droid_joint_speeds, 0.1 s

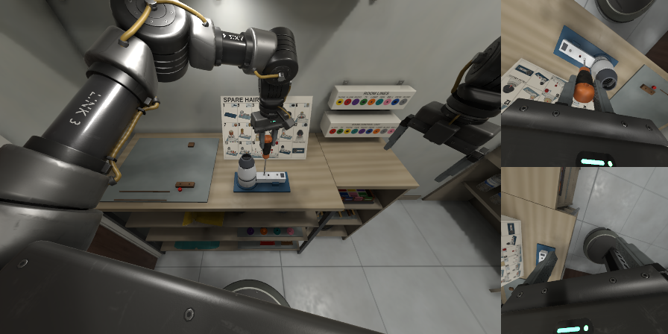R joints 141 35 -133 111 -68 34 -157, 485 -310 341, 0 0 -100, -73 -69 0, 110. L joints 113 1 -116 75 -71 28 14, 583 55 239, 0 0 -100, -50 87 0, 31. Torso joints 748. Base. Camera 126 16 641, 64 14 -76, 21 -98 0

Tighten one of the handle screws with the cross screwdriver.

[0.01, -0.01, 0.00, -0.02, -0.01, 0.03, -0.02, 0.00, 0.00, 0.01, 0.04, -0.03, -0.05, 0.01, 1.83, 1.00, -0.011, 0.000, 0.000, 0.00]
